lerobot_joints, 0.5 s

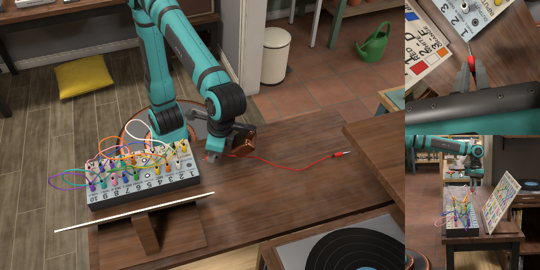R joints -30 -5 107 -9 84 -50, 523 233 938, -3 -19 -98, -99 14 0, 12. Camera 1148 280 1726, -67 -7 -74, -5 100 -6
{"j1.pos": -30.4, "j2.pos": -4.8, "j3.pos": 107.5, "j4.pos": -8.5, "j5.pos": 84.0, "j6.pos": -50.1, "grip.pos": 11}

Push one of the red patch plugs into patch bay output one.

{"j1.pos": -20.7, "j2.pos": -13.8, "j3.pos": 113.3, "j4.pos": 8.0, "j5.pos": 70.6, "j6.pos": -40.2, "grip.pos": 0}
